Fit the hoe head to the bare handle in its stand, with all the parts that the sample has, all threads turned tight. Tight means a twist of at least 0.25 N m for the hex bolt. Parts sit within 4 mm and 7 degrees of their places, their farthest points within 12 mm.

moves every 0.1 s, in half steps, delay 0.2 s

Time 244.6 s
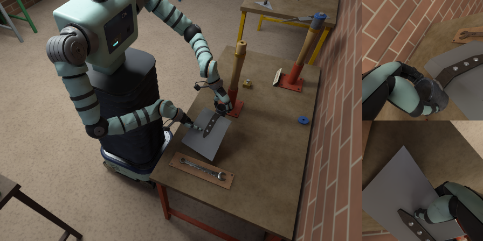C551 R514728417587515452518580557000t513538604i518546605m504546606e408691395 L539713435501600500427500568041t513489605i518435605m504435605e507670524

hold
hold
R499484504 L499486504
R501474504498500498500 L501476506
R505464507 L500464508
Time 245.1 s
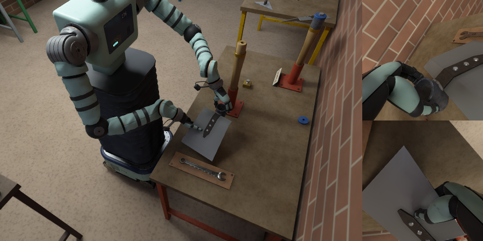C551 R514728417587515452518580558000t513538604i517546605m504546606e408691395 L539713435501600500427500568041t513489605i518435605m504435605e507670525

R506456509496502497500 L502454511496498497500
R508444512 L506444513
R508436514498500498500 L505438515496500497500
R509430514497500495500 L507432516496500497500e520476514
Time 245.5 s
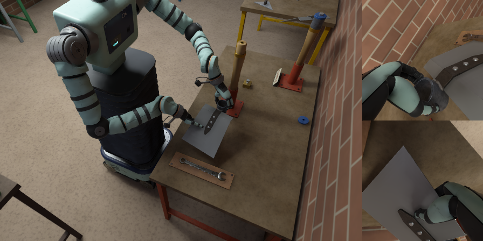C551 R515720418586513451519581556000t513538604i517546605m504546606e410690395 L540706437502600499426502567041t513489605i518435605m504435605e509667527

R509428514497500495500 L507430516e520472512
R509428514496500497500 L507430516496498499500e518474510
R509428514496500497500 L507428516e517474509
R509430514t504533478i498474484m501483489 L505430515496498497500e517474507
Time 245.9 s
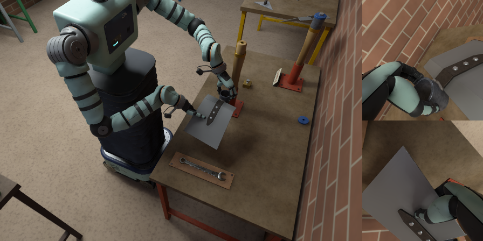C551 R518706421587511452520581555000t513538604i517546605m504546606e415690396 L542692440502600498426503567041t513489605i518435605m504435605e513662530

R509428514499500496500 L505430515e517472507
R508428514497500495500 L505430515e517470505
R508428512 L505428515498500498500e515468505
R508428514498500498500 L503428515e515468505
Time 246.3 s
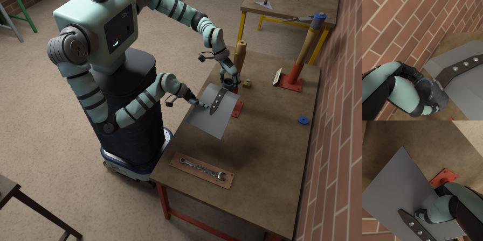C551 R520691424587509452521582553000t513538604i518546605m503546605e421689398 L544677443503600496425505566041t513489605i518435605m504435605e517655532

R506428513 L503428515496498499500e515466505
R505430515498500498500 L503430515e514466503
R507428516499500496500e547476501 L505430515498498498500e514464503
R506428513499500496500t503533479e551468490 L503430515e514462503
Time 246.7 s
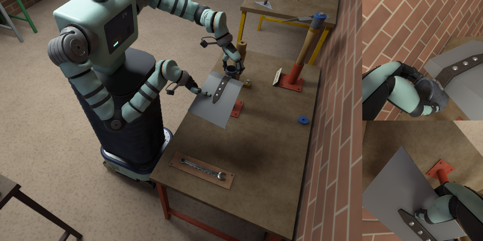C551 R522677427587508452522582552000t513538604i518546605m503546605e429687402 L546663447503600495425506565041t514489605i518435605m504435605e520648533

R506428513e551462488 L503430515
R507430516498500498500e552460494 L503428517
R508432522e554454492 L506432522498498498500
R512440531498502498500e559448491 L510440533
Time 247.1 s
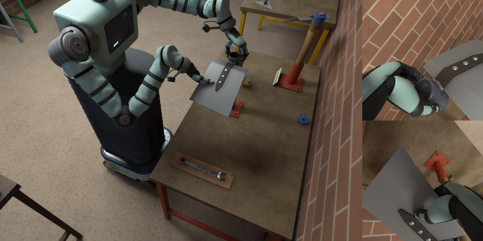C551 R524662430588506452523582552000t513538604i518545605m503546605e440679401 L548648450504600495424506565041t513489605i518435605m504435605e523638534

R519446540e558442493 L514448542
R521462549498500498500e554440496 L519464549
R523476551499500496500e547442499 L520476553
R519488547e540450502 L517488548
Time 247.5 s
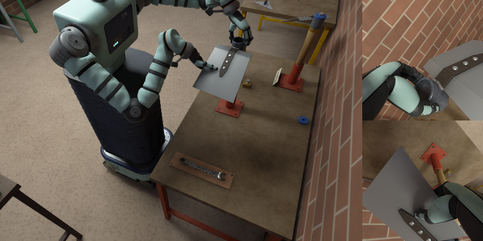C551 R528651437587504451524583551000t513537604i518545605m503546605e453667401 L551637458505600495424507564041t513489605i518435605m504435605e524632540

R516494542498500498500e534458505 L514496542
R514496533e527460505 L512500533498500498500
R509496526500502498500e522464502 L509498526
R504496519e515476505 L504498519
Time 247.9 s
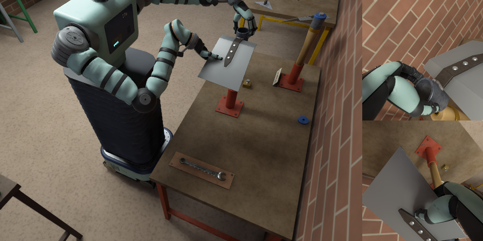C551 R532650447587502451526583549000t513537604i518545605m503546605e459660402 L556636467504600494424507564041t514489605i518435605m504435605e523633546

R503496515498500498500 L501496515
R500494508498500498500
hold
hold
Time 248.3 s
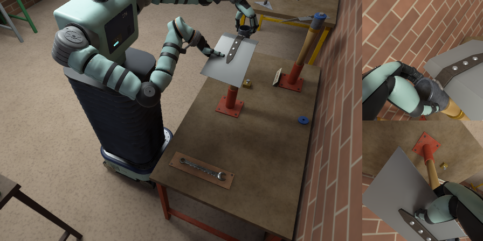C551 R535651452587501450527583548000t513537604i518545605m503546605e463655404 L558636472505600494424508564041t514489605i518435605m504435605e522634550

R494496497502500500500 L493498497500500500500
R494500499504500501500 L493502497502500500500
R494502499504500501500 L494504497502500500500t505459484m501516494
R494502499504500501500 L494502497502500500500
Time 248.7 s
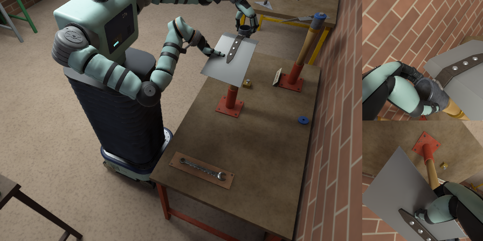C551 R535651452587502450527583549000t513537604i518545605m503546605e462655404 L558637472505600495424507564041t514489605i518435605m504435605e522634550

R494502499504500501500 L494502497502500500500
R494502499 L494502497502500500500
R494502501502500500500 L494504499
R496502501t502533480m501482489 L494502499
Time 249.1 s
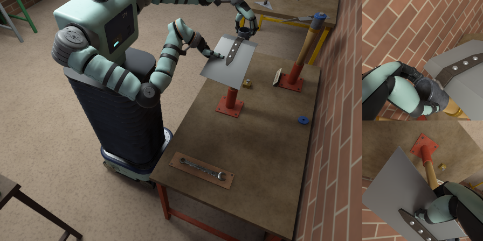C551 R535653452587504450526582552000t513537604i518545605m503546605e462656403 L558639472503600497424504564041t514489604i518435605m504436605e522634549

R496502501 L494502499
R496502499 L494502499
R496502499 L494502499
R496502499 L494502499
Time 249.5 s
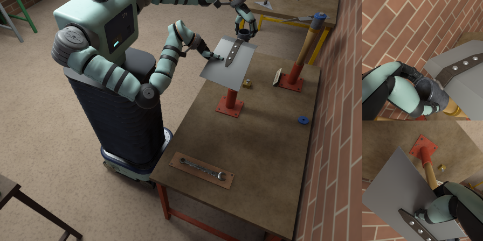C551 R534656452587505450525582552000t513537604i518545605m504545605e461657403 L558641472503600498424504564041t514489604i518435605m504436605e522636549

R496502499 L494504499
R496500499 L494504499
R496498499
hold
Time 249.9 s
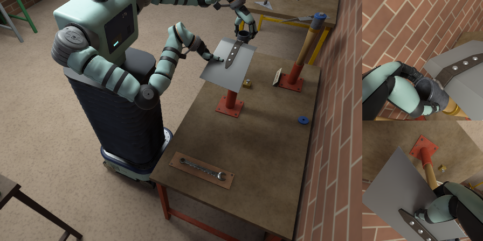C551 R534657452587505450525582552000t513537604i518545605m504545605e461657403 L558643472503600498424504564041t514489604i518435605m504436605e522636550

hold
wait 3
R494490499
Lt503459485
hold
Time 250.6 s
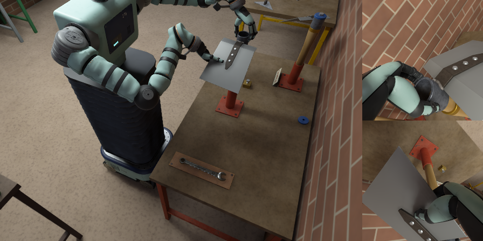C551 R534658452587505450525582552000t513537604i518545605m504545605e461658403 L558643472503600498424504564041t514489604i518435605m504436605e521637550

hold
R494500499 L494502499
R494506499 L494508499
R496508499 L496512499
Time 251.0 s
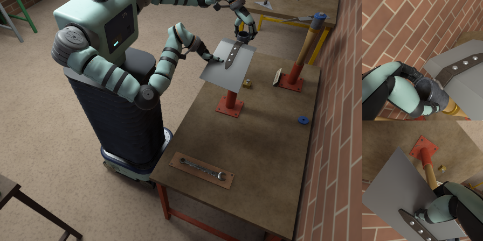C551 R534658452587505450525582552000t512537604i518545605m504545605e460658403 L558644472503600498424504564041t514489604i518435605m504436605e521637550

R496508499 L496512499
R496508499 L494512499
R496508499 L494512499
R496510499500500498500 L494514497
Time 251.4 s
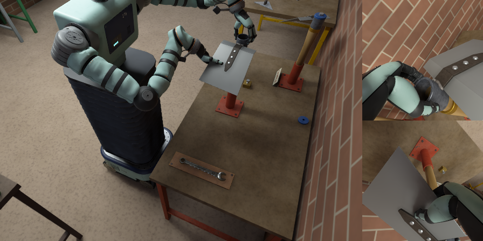C551 R534661452587505450525582552000t512537604i518545605m504546605e460659402 L558647472503600498424504564041t514489604i518435605m504436605e521639550

R496510499 L496514497
R496508499 L496512499
R496506499 L494512499500500498500
R496504499 L494510499
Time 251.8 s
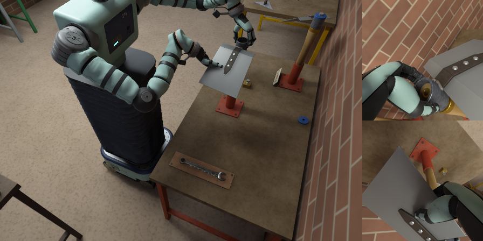C551 R534665452587505450526581552000t512537604i518545605m504546605e459660402 L558651472503600498424504564041t514489604i518435605m504435605e520642551

R496502499 L494506499
L496504499
hold
hold
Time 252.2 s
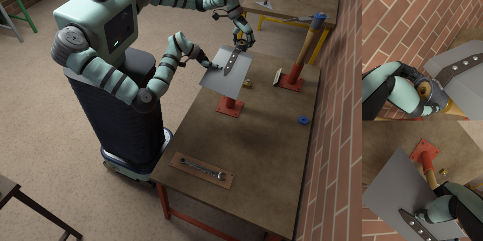C551 R534667452587505450526581552000t512537604i518545605m504545605e458661402 L558652472504600498424504564041t513489604i518435605m504436605e520643551

R498498500t500518492i499486493m500491495 L496506499
Rt500501500i500499500m500499500 L496510499
R496498499t500499500i499501500m500501500 L498512500
R494500497i499502500m500502500 L498514500
R489506494t500499499i499502499m500502499 L498514500
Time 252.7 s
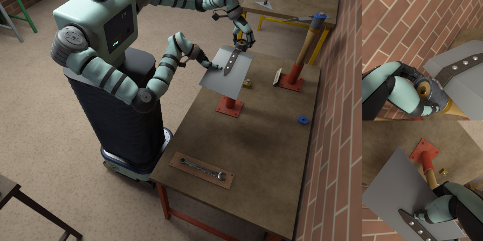C551 R534667452587504450526581552000t513536605i520545605m503546605e458661402 L558653472504600498424505564041t513489604i518435605m504436604e519643551

R482512490t500498499i500502499m501502499 L498516500
R471518484t500489500i500508500m501508500 Lt504458484m499514496
R462524476t500484500i499514500m500513500
R453532470t500481500i499517500m500516500 L496508497
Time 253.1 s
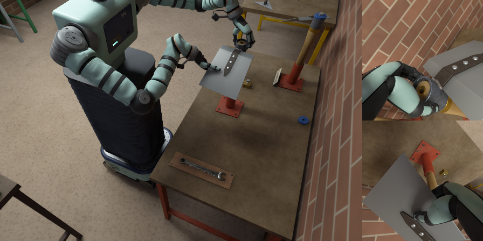C551 R531669450587504450526581552003t513534604i518549605m504549605e455663399 L558654472504600497424505564041t513489604i518435605m504436604e519644551

R447538467i500511500m499510500 L498502500
R446540465t500492500i500504500 L498498500
R442540464 L498496500
R442536462502504500500 L498494500
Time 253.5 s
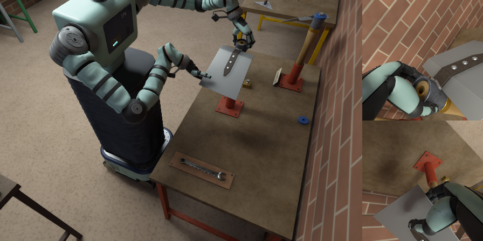C551 R520677444587505450526581552037t512515604i518566605m504565605e445669391 L558653471504600498424504564041t512489604i518435605m503436604e519643551

R445532457506506501500 L498492502
R451524448513510505500 L496492501
R459516439519514506500e446494453
R464512434521516506500 L498492500500502500500
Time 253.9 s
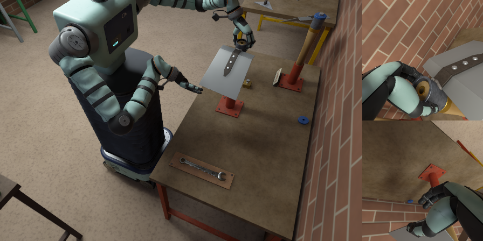C551 R508686434585507448527580554040t512513604i518565605m503565605e432673382 L558653471504600498424504564041t512489604i518435605m503436604e519643551

R466508432523518507500 L498492500500504500500
R468504433525520507500 L496492501500506500500
R471500437527522509500 L496492501500510500500
R476496444529522510500 L496492499500514498500e497512495
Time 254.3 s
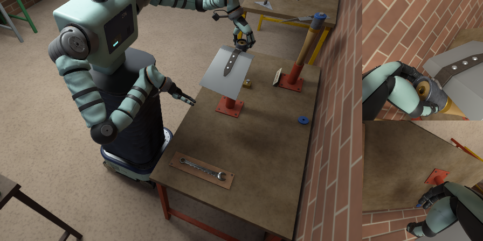C551 R501689419577521440530571564040t512513604i518565605m503565605e420670371 L558653471503600498425504566041t512489604i518435605m503436604e519643551

R479492451529522508500 L496492501500516498500e497514495
R482488458527520507500 L496492501500522500500e498508500
R485488460527520509500 L496492501500526500500e498506500
R490486466527522509500 L496494501500528500500e498506498
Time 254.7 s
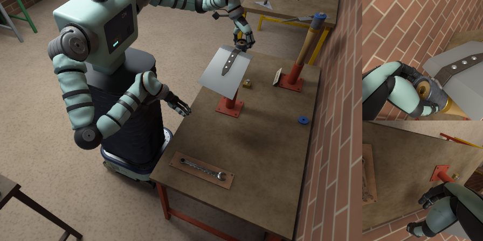C551 R496689407565540436537558573040t512513604i518565605m503565605e412665365 L558653471504600497433504574041t513489604i518435605m503436604e519645551

R492484468527522507500 L496494501500532500500
R490482469529522508500 L496492501500538500500t502458484
R490482469529520510500 L496492501500540500500
R492482470527520509500 L496492501500542500500
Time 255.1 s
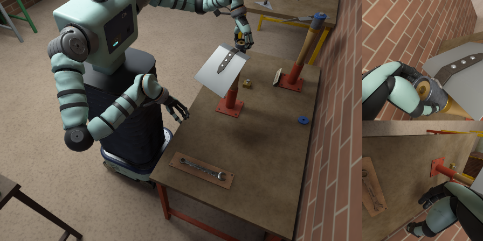C551 R493687399551558437545544577040t512513604i518565605m503565605e408660361 L557653472503600497452504588041t514489604i517435605m503436604e518646551

R492482468527522507500 L495492503500544500500
R490484467527522507500 L495492503500544500500
R490484467527520509500 L495492503500544498500
R492484470529520508500 L496494501500542498500
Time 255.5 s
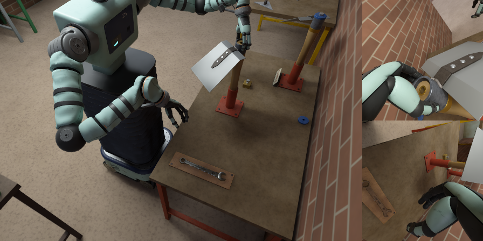C551 R492684392536575444556531577040t512513604i518565605m503565605e404654358 L557653472501600496483504598041t514489604i517435605m502436604e519646549

R492484470529522508500 L496494501500540500500t501458484m502514496
R490484467527522509500 L495492503500538500500
R490484467527520509500 L495492503500534500500
R490484467529520508500 L495492503500530500500
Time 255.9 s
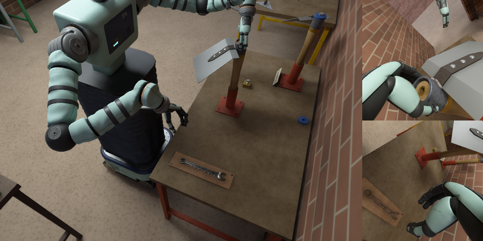C551 R490682386523588457566518573040t512513604i518565605m503565605e400648355 L557653472500600496515504599041t513489604i517435605m503436605e521643544

R488484467527520507500 L495494503500528500500
R490484467527520507500 L496492501500524500500
R490484467527520507500 L496492501500518500500
R489486471525520507500 L495492503500514498500
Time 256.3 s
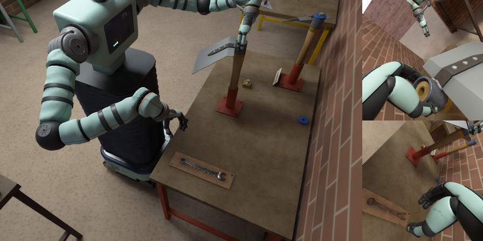C551 R488679379511596475576508564040t512513604i518565605m503565605e396644353 L557653472499600495536505593041t511489604i518435605m504435605e522641541

R490488476523518507500 L495492503500512498500
R492490478517514505500 L496492501500508500500
R493490482513510505500 L496492501502504500500
R494492487511508504500
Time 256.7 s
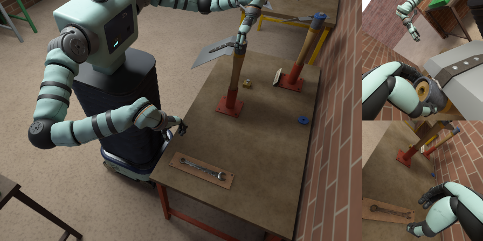C551 R486677373503600493584501554040t512513604i518565605m503565605e394641353 L557653472499600495546504589041t510489604i518435605m504435605e523639539

R496494491507506503500
R496494497 Lt508459485m500516495
hold
hold
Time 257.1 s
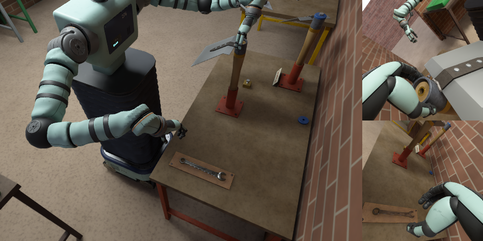C551 R485676370500600500587500549040t512513604i518565605m503565605e394640353 L557653472499600496547504588041t508488604i519435605m504435605e523639539

hold
hold
Lt508458485
R497498504
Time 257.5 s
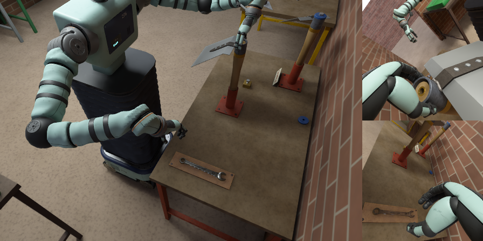C551 R485676370500600500587500549040t512513604i518565605m503565605e394640353 L557653472499600496547504588041t509489604i519435605m504435605e523639539

hold
R498498502
Lt508458484
hold
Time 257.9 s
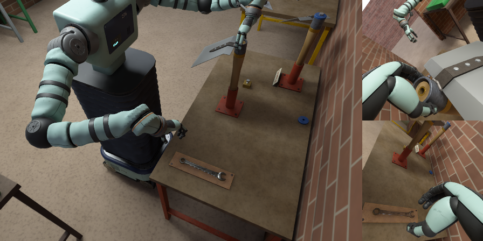C551 R485676370500600500587500549040t512513604i518565605m503565605e394640353 L557653472499600496547504588041t510489604i518435605m504435605e523639539

hold
L498496502500496500500
L498498502498492500500
L496498501500490500500
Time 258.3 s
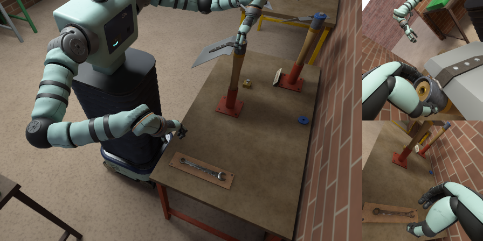C551 R485676370500600500587500549040t512513604i518565605m503565605e394640353 L557653472499600496547504588041t511489604i518435605m504436605e523639539

L498500502500488500500
L498504502500488500500e494520501
L498508502500490500500
L498510502t509458484
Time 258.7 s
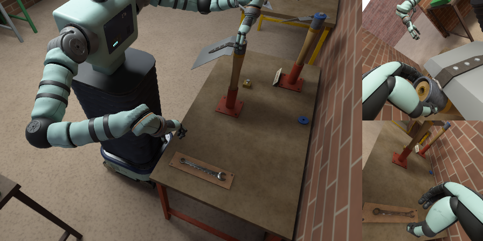C551 R485676370500600500587500549040t512513604i518565605m503565605e394640353 L557653472499600496541504591041t511489604i518435605m504436605e522640540

L500514502
L500514502
L500514502502498500500
L500508502
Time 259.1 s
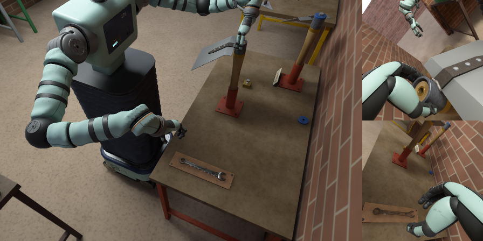C551 R485676370500600500587500549040t512513604i518565605m503565605e394640353 L557653472500600495537505593041t510489604i518436605m504436605e522642540

L499502504
L499498504
L498496502t510457484
hold
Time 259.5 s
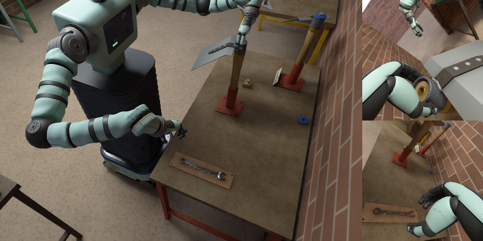C551 R485677370500600500587500549040t512513604i518565605m503565605e394641353 L557653472500600496536504593041t510489604i519436605m504436605e522642540

hold
hold
L498492502500500500500
hold
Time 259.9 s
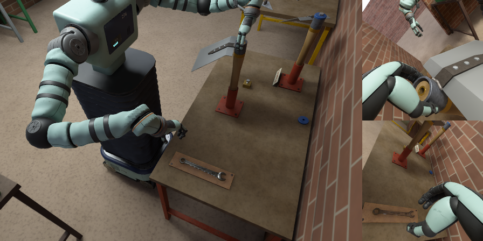C551 R485676370500600500587500549040t512513604i518565605m503565605e394640353 L557653472499600496536504593041t512489604i518436605m504436605e522642540

hold
hold
L496492501500500500500
hold
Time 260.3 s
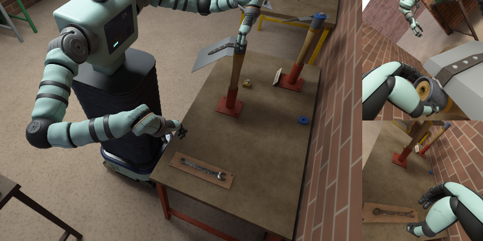C551 R486676370500600500587500549040t512513604i518565605m503565605e394640353 L557653472499600496537504593041t514490605i518436605m504437605e522642540

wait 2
Lt505458485i499526492m501513496
L495498503t502479496i499513497m500506498
L495500503498498500500t500501500i499500500m499500500
L495500505i500499500m500499500
Lt501501500i500498500m500499500
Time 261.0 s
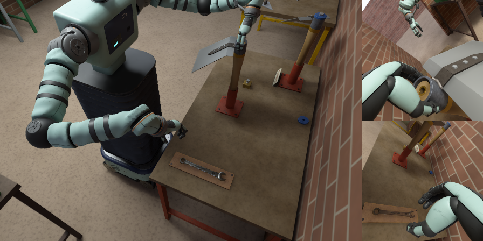C551 R485676370500600500587500549040t512513604i518565605m503565605e394640353 L557653472499600496537504593041t514490604i519436605m504436605e522642540

Lt501501500i500498500m501498500
L500500502t501502500i500497500m500497500
Lt500507499i500492500m500491500
Lt500509499i500487500m500486500
